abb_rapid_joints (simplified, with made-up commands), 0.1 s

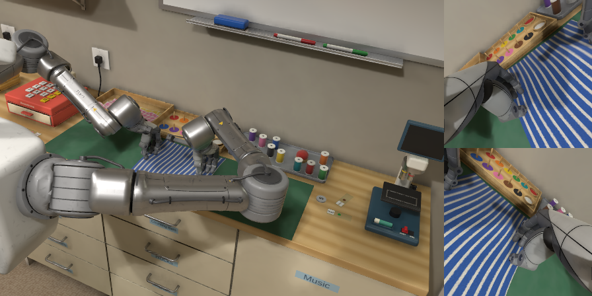R joints 54 72 -54 110 -121 65 -130, 595 -280 21, -6 0 -100, 100 5 -6, 25, tips 15 31 134, 25 73 136, 6 71 135, -11 71 132. L joints 95 28 -101 111 53 -71 112, 599 -75 21, -6 0 -100, -100 5 6, 25, tips 15 -31 134, 25 -73 136, 6 -71 135, -12 -71 132. Torso joints 606. Base. Camera -388 -719 851, 77 30 -56, 40 -91 7
T_ROB_R: MoveAbsJ [53.8,72.4,-53.5,109.5,-120.7,65.5,-129.9], v10, fine, tool0;
T_ROB_R: g_MoveTo 24.8;
T_ROB_R: Set_thumb [15.4,31.0,133.9];
T_ROB_R: Set_index [24.9,73.3,135.6];
T_ROB_R: Set_middle [6.3,70.9,135.3];
T_ROB_R: Set_ring [-11.4,71.5,131.6];
T_ROB_L: MoveAbsJ [95.3,28.3,-101.2,110.9,52.7,-70.6,112.3], v10, fine, tool0;
T_ROB_L: g_MoveTo 24.7;
T_ROB_L: Set_thumb [15.4,-31.0,134.0];
T_ROB_L: Set_index [25.4,-72.9,135.8];
T_ROB_L: Set_middle [6.3,-71.0,135.2];
T_ROB_L: Set_ring [-11.5,-71.0,131.5];
Set_torso [606.1];
Set_base [0.0,0.0,0.0];

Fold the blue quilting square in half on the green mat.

T_ROB_R: MoveAbsJ [53.4,72.8,-53.5,110.6,-120.7,65.7,-129.3], v50, fine, tool0;
T_ROB_R: g_MoveTo 22.8;
T_ROB_R: Set_thumb [14.9,31.2,133.8];
T_ROB_R: Set_index [24.9,69.8,135.6];
T_ROB_R: Set_middle [6.3,70.0,135.2];
T_ROB_R: Set_ring [-11.4,70.8,131.5];
T_ROB_L: MoveAbsJ [95.1,28.1,-101.2,111.6,52.7,-71.1,112.9], v50, fine, tool0;
T_ROB_L: g_MoveTo 23.4;
T_ROB_L: Set_thumb [14.9,-30.1,134.2];
T_ROB_L: Set_index [25.6,-71.1,135.6];
T_ROB_L: Set_middle [6.4,-70.6,135.0];
T_ROB_L: Set_ring [-11.5,-70.2,131.5];
Set_base [0.0,-0.3,0.0];
